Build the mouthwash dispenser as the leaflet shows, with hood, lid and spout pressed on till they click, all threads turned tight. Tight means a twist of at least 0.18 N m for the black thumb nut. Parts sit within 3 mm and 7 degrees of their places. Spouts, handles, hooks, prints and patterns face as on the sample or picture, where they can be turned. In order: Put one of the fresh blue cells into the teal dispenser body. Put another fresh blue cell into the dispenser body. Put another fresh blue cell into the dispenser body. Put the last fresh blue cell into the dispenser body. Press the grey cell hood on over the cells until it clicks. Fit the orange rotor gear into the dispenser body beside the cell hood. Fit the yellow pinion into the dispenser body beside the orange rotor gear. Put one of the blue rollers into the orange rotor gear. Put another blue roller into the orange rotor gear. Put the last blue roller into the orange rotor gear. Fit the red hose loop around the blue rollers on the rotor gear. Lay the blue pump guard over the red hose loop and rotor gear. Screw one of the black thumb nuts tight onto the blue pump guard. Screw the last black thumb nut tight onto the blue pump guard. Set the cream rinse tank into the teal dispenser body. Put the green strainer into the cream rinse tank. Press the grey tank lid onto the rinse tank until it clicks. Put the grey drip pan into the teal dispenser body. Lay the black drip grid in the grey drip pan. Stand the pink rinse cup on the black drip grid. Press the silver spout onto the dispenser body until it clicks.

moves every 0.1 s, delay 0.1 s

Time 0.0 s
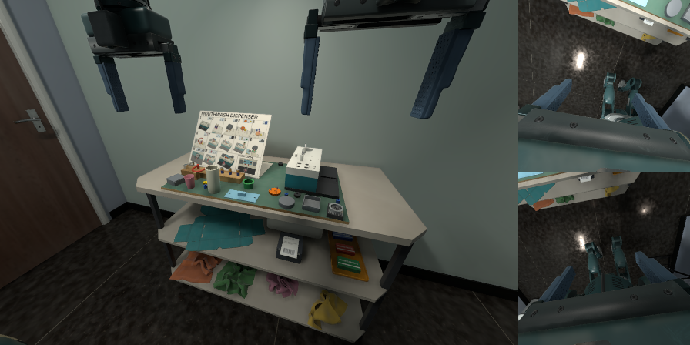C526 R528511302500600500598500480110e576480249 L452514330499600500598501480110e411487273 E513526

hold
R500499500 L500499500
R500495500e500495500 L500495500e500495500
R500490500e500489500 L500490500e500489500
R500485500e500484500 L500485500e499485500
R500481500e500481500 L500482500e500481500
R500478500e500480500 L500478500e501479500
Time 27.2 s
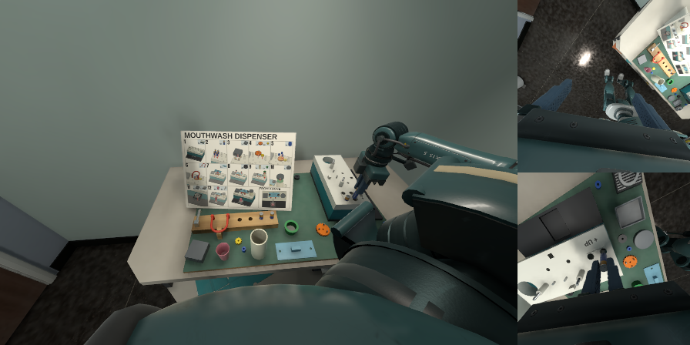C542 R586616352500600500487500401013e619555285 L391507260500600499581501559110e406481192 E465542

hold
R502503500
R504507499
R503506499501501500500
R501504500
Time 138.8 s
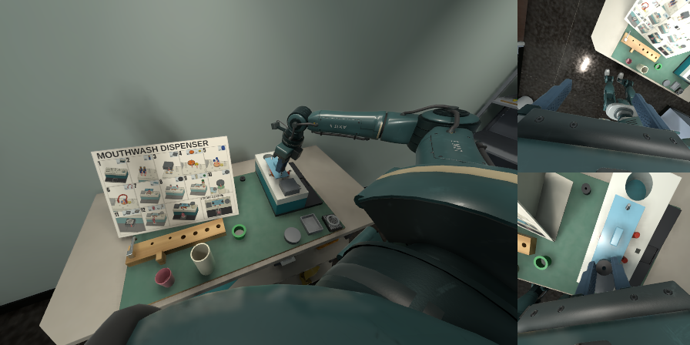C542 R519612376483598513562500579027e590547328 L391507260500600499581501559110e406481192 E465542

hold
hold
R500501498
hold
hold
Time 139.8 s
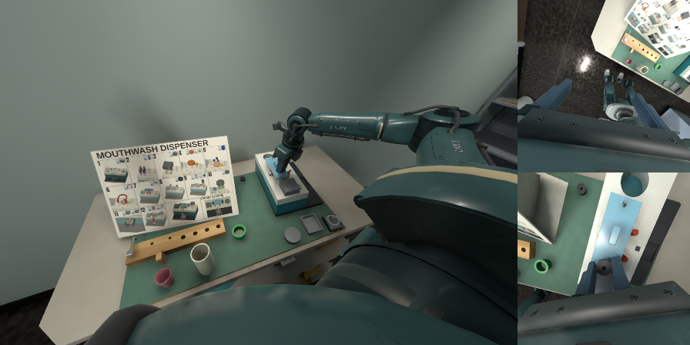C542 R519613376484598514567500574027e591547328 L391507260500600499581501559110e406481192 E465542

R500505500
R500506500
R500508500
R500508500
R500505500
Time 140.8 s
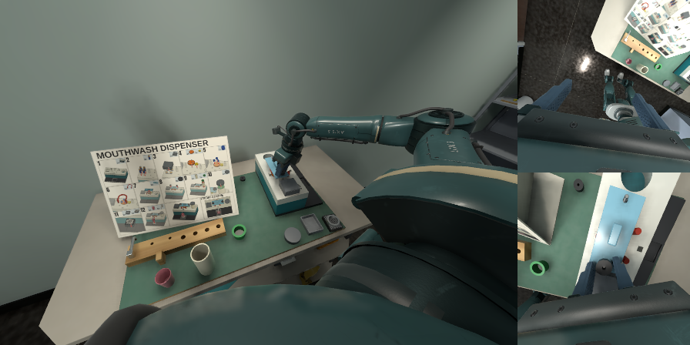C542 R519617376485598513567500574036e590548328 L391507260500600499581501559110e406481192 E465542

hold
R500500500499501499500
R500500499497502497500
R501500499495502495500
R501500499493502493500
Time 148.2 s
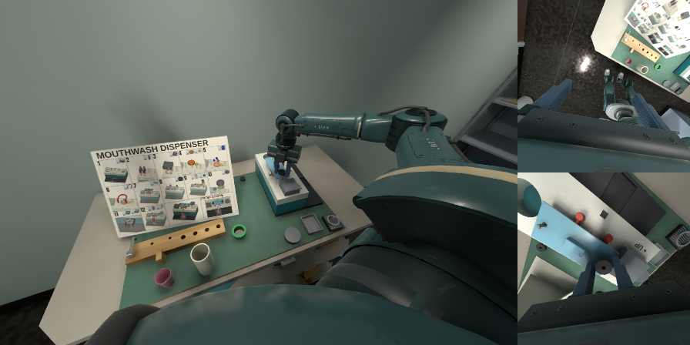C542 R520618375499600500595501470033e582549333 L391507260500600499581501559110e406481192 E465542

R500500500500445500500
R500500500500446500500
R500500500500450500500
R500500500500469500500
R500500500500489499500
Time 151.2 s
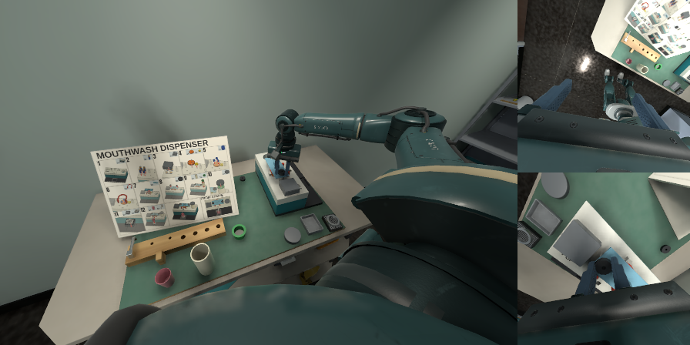C542 R520618375499600500406499534026e582550333 L391507260500600499581501559110e406481192 E465542

R500501501500554500500
R500501501500554500500
R500501501500554500500
R500501501500555500500
R500501501500550500500
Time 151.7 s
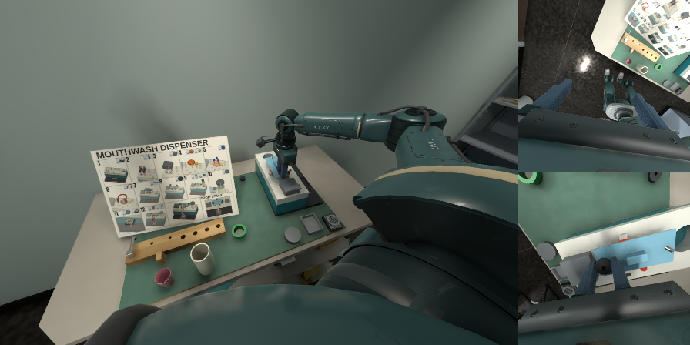C542 R520618375500600500482500598026e582549333 L391507260500600499581501559110e406481192 E465542

R500501501500532500500
hold
hold
hold
R500501501500477500510
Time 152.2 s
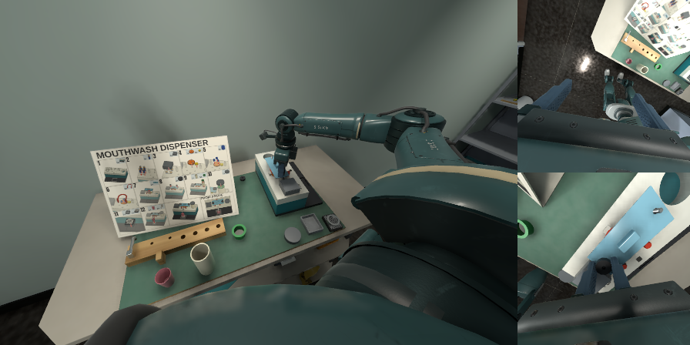C542 R520618375500600500530500595026e582550333 L391507260500600499581501559110e406481192 E465542

R500501501500454500506
R499500500500446500500e499497501
R500499499500445500500
R500499500500446500500
R500500500500446500500
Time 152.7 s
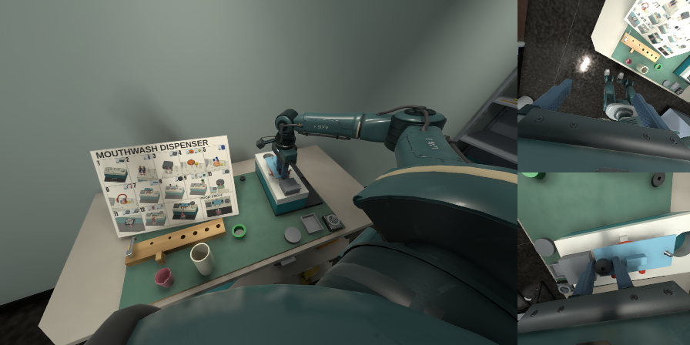C542 R520618375500600500447500585032e582549333 L391507260500600499581501559110e406480192 E465542

R500501500500445500500
R500501500500446500500
R500500500500446500500e500498500
R500499500500445500500
R500500500500446500500
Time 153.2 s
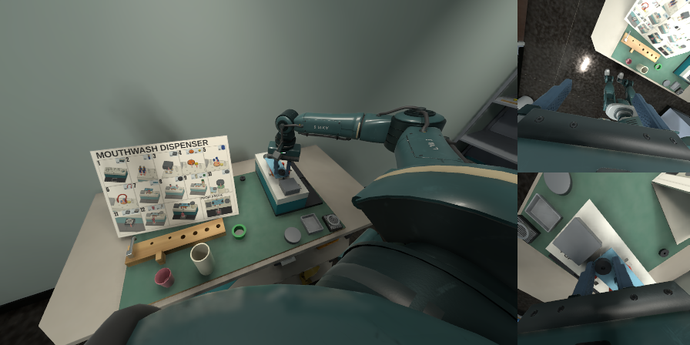C542 R520618375499600500400499497032e581549333 L392507260500600499581501559110e406481192 E465542

R501501499500446500500
R501500500500445500500
R500499500500446500500e499497501
R500500500500446500500
R500500500500446500500
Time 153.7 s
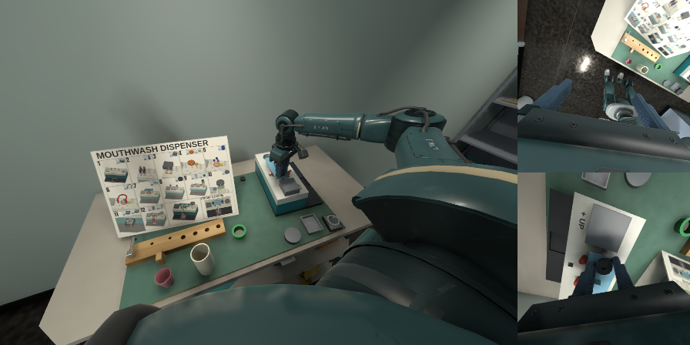C542 R520618375500600500451500413032e581549333 L391507260500600499581501559110e406481192 E465542

R500500500500445500500
R500500500500446500500
R500500500500445500500
R500500500500446500500
R501500500500446500500e499498501
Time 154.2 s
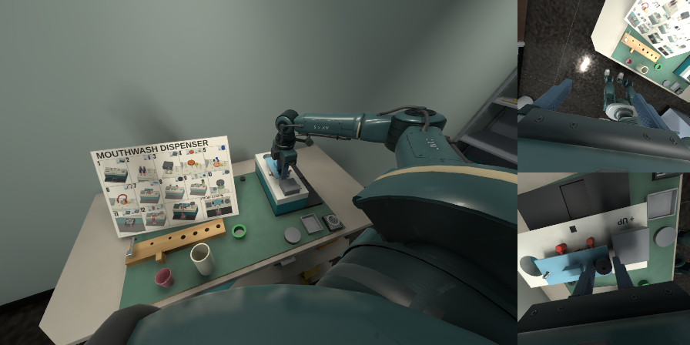C542 R520618375500600500551500414032e582550333 L391507260500600499581501559110e406481192 E465542

R501500500500446500500
R500500501500446500500
R499500501500445500500
R499500500500446500500
R500500500500445500500e499497501
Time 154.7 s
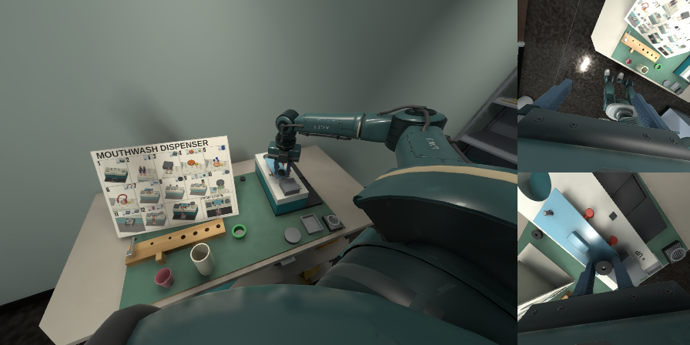C542 R520618375499600500600501500032e582549333 L391507260500600499581501559110e406481192 E465542

R500500500500445500500
R500500500500450500500
R500501500500469500500
R500500500
hold
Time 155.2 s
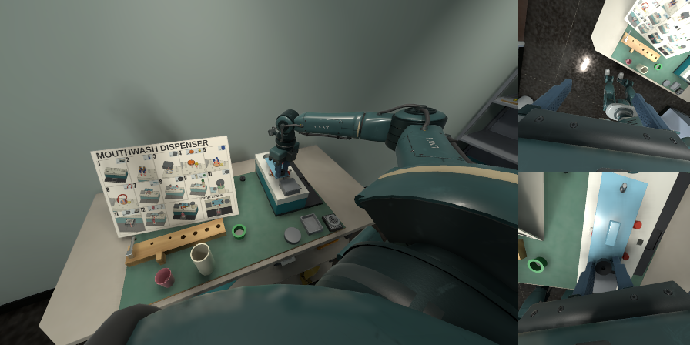C542 R520618375499600500570500571032e582549333 L391507260500600499581501559110e406481192 E465542

hold
R500500500500523500490
R500500500500546500500
R500500500500554500500
R500500500500555500500
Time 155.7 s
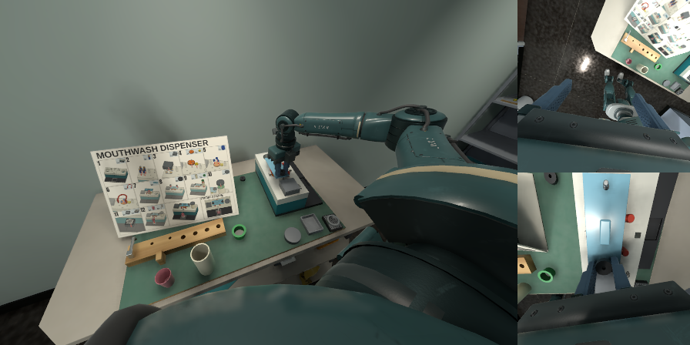C542 R520618375499600500594501535027e582549333 L391507260500600499581501559110e406481192 E465542

R500500500500554500500e499498501
R500500500500555500494
R500500500500555500500
R500500500499554500500
R500500500500554500500
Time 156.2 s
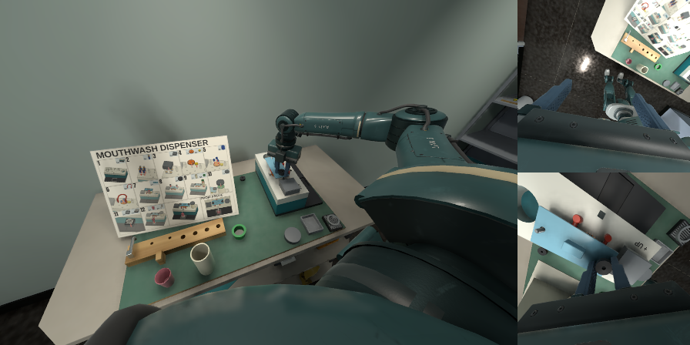C542 R520618375500600500577501437027e582549333 L391507260500600499581501559110e406481192 E465542

R500500500500554500500
R500500500500555500500e499497501
R499500500500555500500
R499500500500555500500
R499500500500554500500
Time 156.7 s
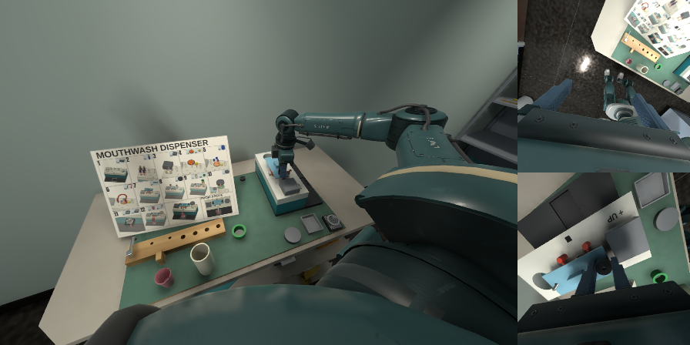C542 R520618375500600500485500401027e582549333 L391507260500600499581501559110e406481192 E465542

R499500500500554500500
R499500500500555500500
R499500501500554500500
R499500501500554500500
R499500501500555500500e500498500
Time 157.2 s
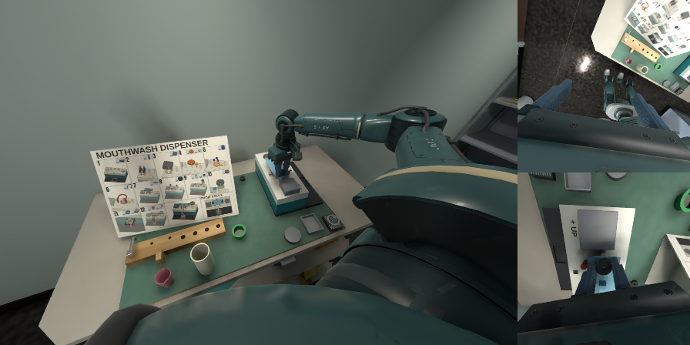C542 R520618375500600500407500463027e582550333 L391507260500600499581501559110e406481192 E465542

R499500501500554500500
R499500501500554500500
R499500501500554500500
R500500501500554500500
R500501501500555500500
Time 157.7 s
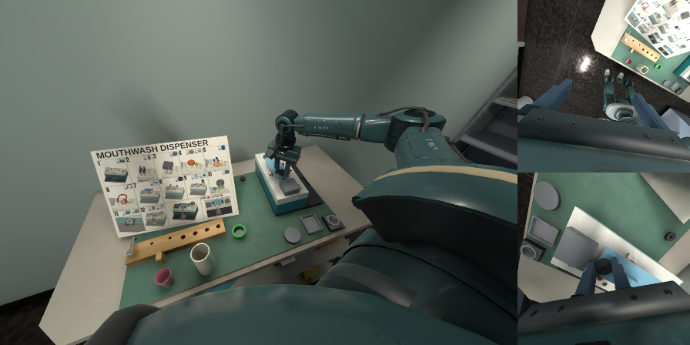C542 R520618375500600500421500561027e582550333 L391507260500600499581501559110e406481192 E465542

R500501501500555500500e499498501
R500501501500554500500
R500501501500554500500
R500501501500551500500
R500501501500532500500
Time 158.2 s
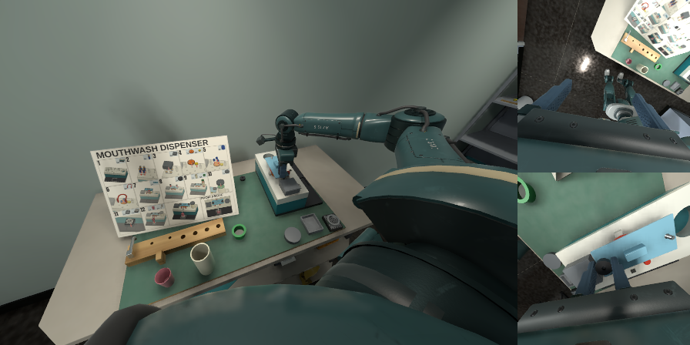C542 R520618375499600500512500599027e582550333 L391507260500600499581501559110e406481192 E465542

hold
hold
hold
R500500501500477500510
R500500501500454500506
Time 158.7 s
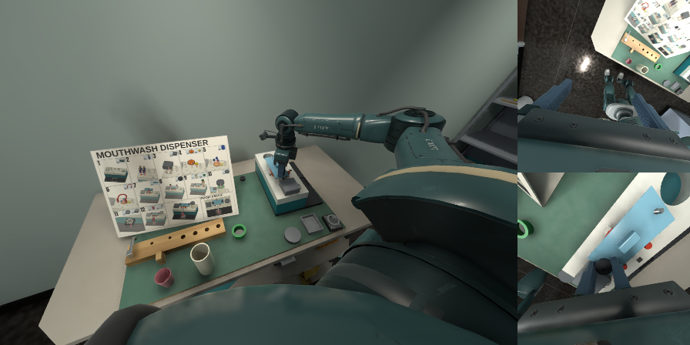C542 R520618375499600500525500597027e581550333 L391507260500600499581501559110e406481192 E465542

R500501500500446500500
R500500499500446500500e499497501
R500500499500446500500
R500500500500446500500
R500500500500446500500
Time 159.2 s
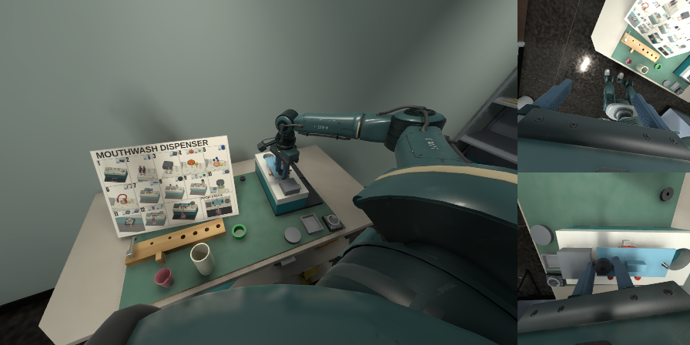C542 R520618375500600500431500572033e581549333 L391507260500600499581501559110e406481192 E465542

R500500500500445500500
R500500499500445500500
R500500500500446500500e500498500
R501500500500446500500
R500500500500445500500
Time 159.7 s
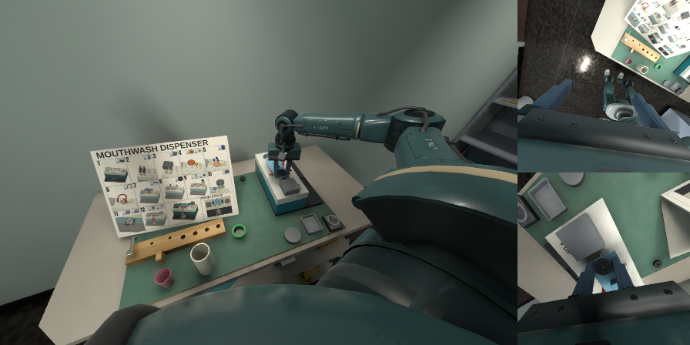C542 R520619375500600500403500477033e581550333 L391507260500600499581501559110e406481192 E465542

R500500500500446500500
R500500500500446500500
R501500500500446500500e502497499
R501500500500445501500
R500500500500446500500
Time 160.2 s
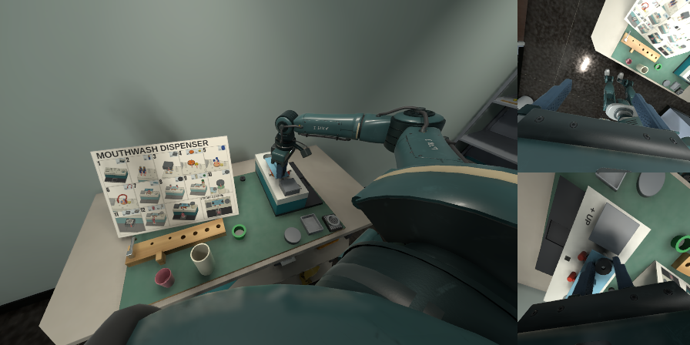C542 R520619375500600500461500408033e581549333 L391507260500600499581501559110e406481192 E465542

R500501500500446500500
R500500500500446500500
R500500500500446500500
R500500500500446500500e499497501
R500500501500446500500
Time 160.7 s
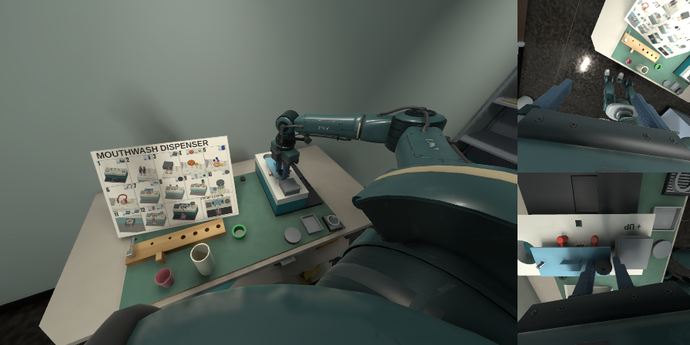C542 R520619375499600500560501420033e582550333 L391507260500600499581501559110e406481192 E465542

R500500501500445500500
R500500500500446500500
R500500500500446500500
R500500500500446500500
R499500500500445500500
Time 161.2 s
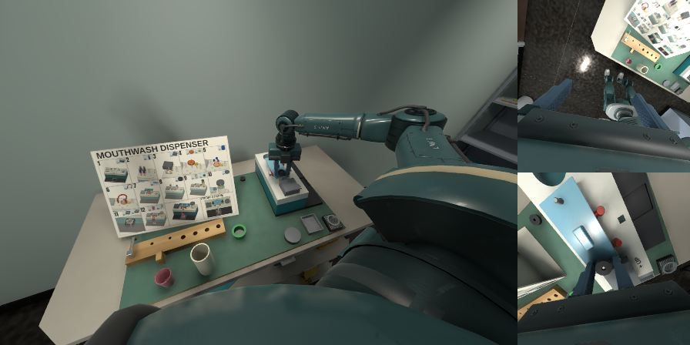C542 R520619375499600500598501521033e582549333 L391507260500600499581501559110e406481192 E465542

R499500500500450500500e499497501
R500500500500469500500
R500499500500489500500
hold
hold
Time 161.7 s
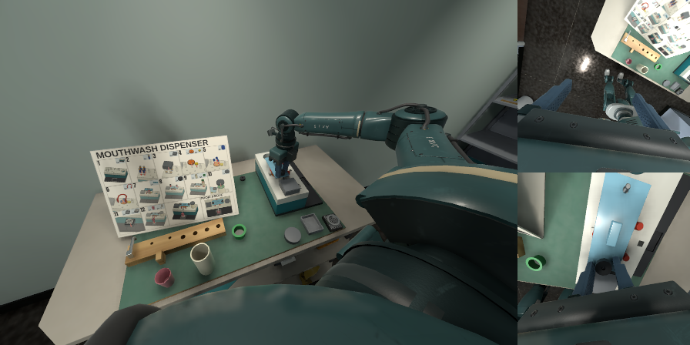C542 R520618375499600500569501572033e581548333 L391507260500600499581501559110e406481192 E465542

R500500500500524500489
R500500500500547500500
R501501500500553500500
R501501500500554500500
R500501500500555500500
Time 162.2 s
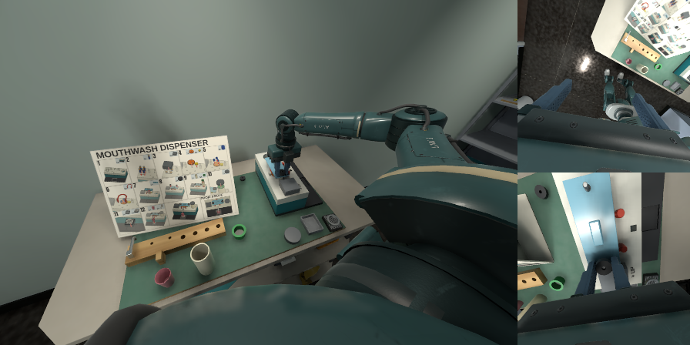C542 R520618375499600500599501515027e582549333 L391507260500600499581501559110e406481192 E465542

R500501500500554500494e499497501
R500501500500554500500
R500501500500554500500
R500501500500554500500
R500501500499554500500
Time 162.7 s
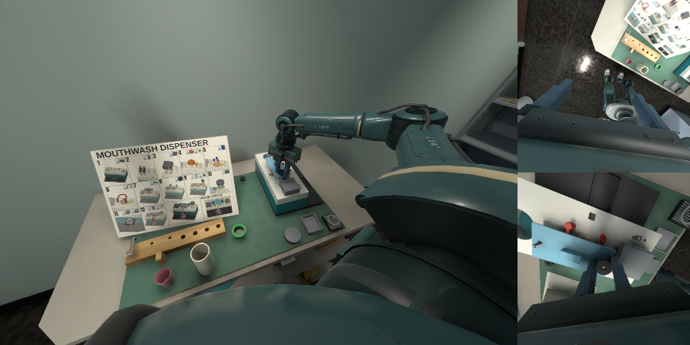C542 R520618375499600500563501422027e582549333 L391507260500600499581501559110e406481192 E465542

R500501500499555500500
R499501500500554500500
R499501500500554500500
R499501500500555500500e500498500
R499501500500554500500
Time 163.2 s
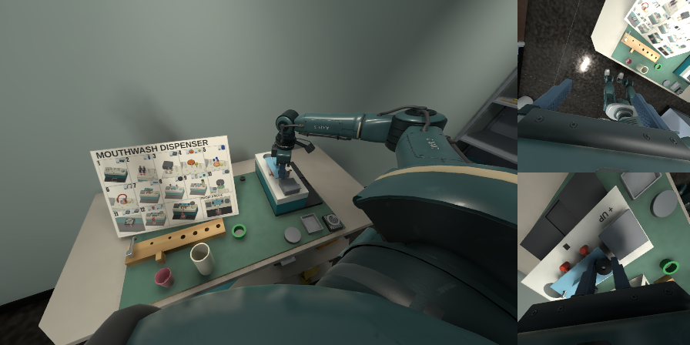C542 R520618375499600500465500406027e582549333 L391507260500600499581501559110e406480192 E465542

R499501500500555500500
R499501501500555500500
R499501501500554500500
R499501501500554500500
R499501501500554500500e499497501
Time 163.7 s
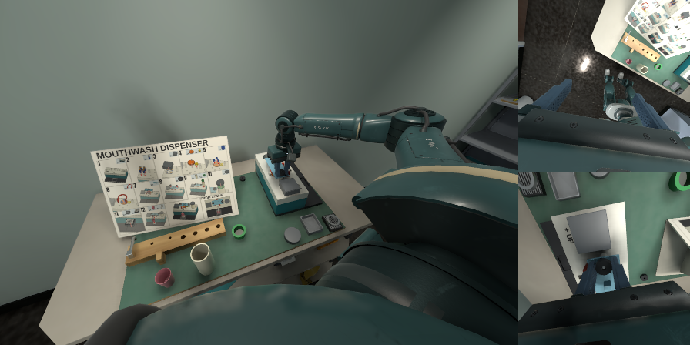C542 R520619375500600500401500483027e582550333 L391507260500600499581501559110e406481192 E465542

R499501501500554500500
R499501501500554500500
R500501501500554500500
R500501501500554500500
R500501501500554500500
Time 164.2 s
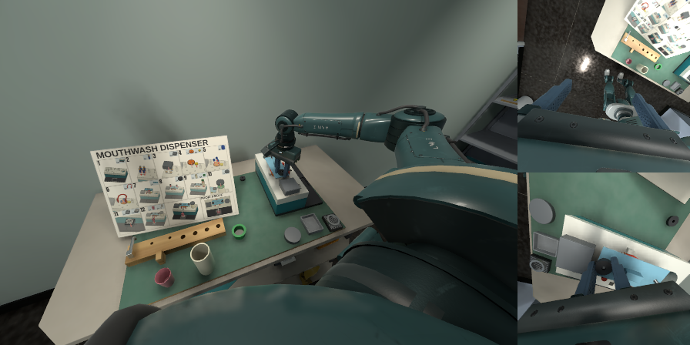C542 R520618375500600500435500576027e581549333 L391507260500600499581501559110e406480192 E465542

R500501501500554500500
R500501501500555500500
R500501501500550500500
R500501501500531500500
R500501501500511500500
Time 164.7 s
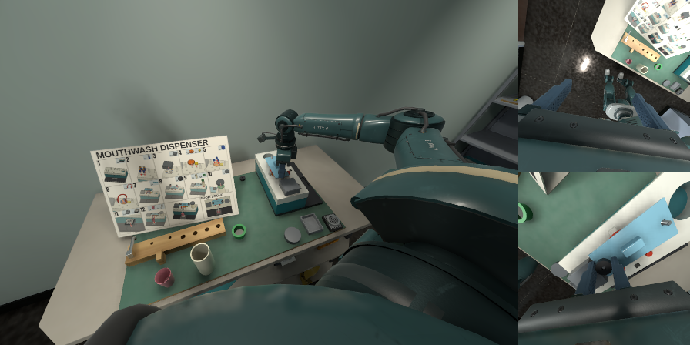C542 R520618375500600500521500598027e581550333 L391507260500600499581501559110e406481192 E465542

Re499496501
hold
hold
R500501501500478500510
R500501501500456500506
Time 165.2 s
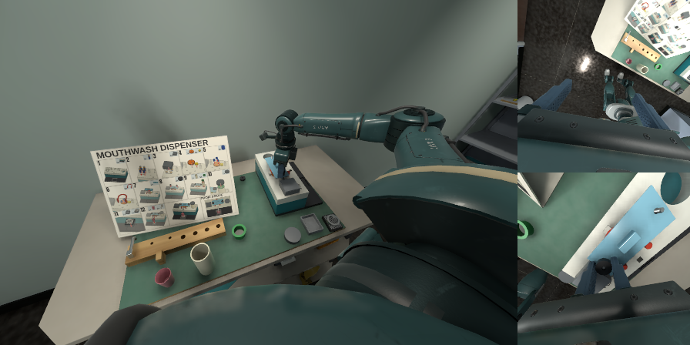C542 R520619375500600500526500596029e581550334 L391507260500600499581501559110e406481192 E465542

R500500500500449500500
R500499499500449500500
R500500499500450500500
R500500500500449500500
R500500500500449500500
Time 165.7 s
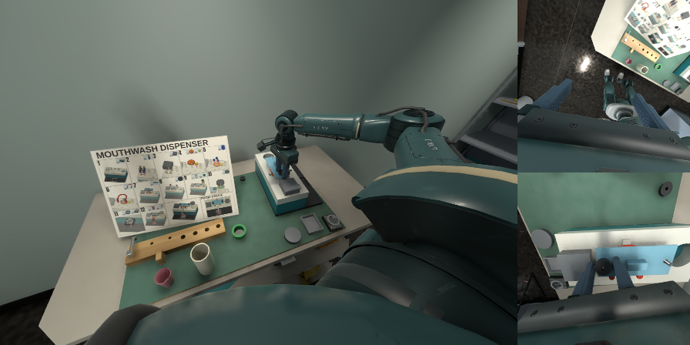C542 R520619375500600500436500577033e581550333 L391507260500600499581501559110e406481192 E465542

R500500500500450500500e499497501
R500500500500449501500
R500500500500449501500
R500500499500450500500
R500500500500450500500
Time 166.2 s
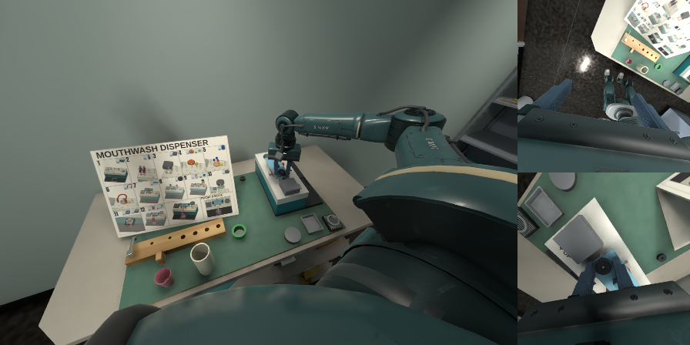C542 R520619375499600500400499490033e581549333 L391507260500600499581501559110e406481192 E465542

R500500500500449500500
R500500500500449500500
R500500500500449500500e500498500
R501500500500450500500
R500500500500449500500
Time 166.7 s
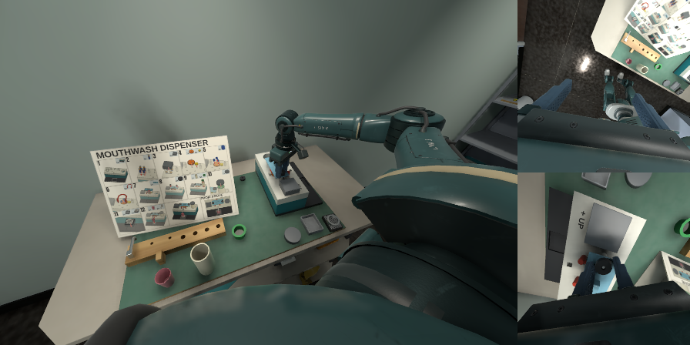C542 R520619375500600500444500417033e581550333 L392507260500600499581501559110e406481192 E465542

R500501500500449500500
R500500500500450500500
R501500500500450500500e501495500
R501500500500449500500
R500499500500450501500
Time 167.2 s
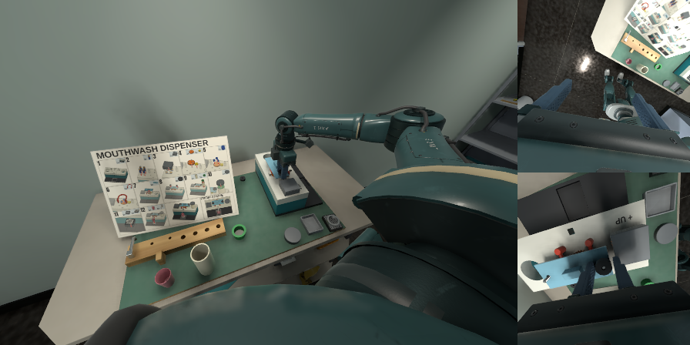C542 R520619375500600500537500407033e581549333 L391507260500600499581501559110e406481192 E465542

R499500500500450501500
R500500501500449500500
R500500501500449499500
R500500500500453500500
R500500500500471500500
